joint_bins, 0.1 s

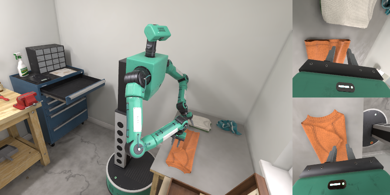R joints 21 34 -54 119 38 -100 -29, 391 -146 912, 0 0 -100, -100 -1 0, 31. L joints 41 51 -95 119 1 -68 3, 455 212 875, 60 0 -80, 80 1 60, 38. Torso joints 821. Base. Camera 461 -1053 1740, -31 83 -47, 91 40 10

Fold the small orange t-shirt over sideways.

132 125 126 125 130 127 122 92 127 128 130 129 131 126 132 98 128 128 128 128
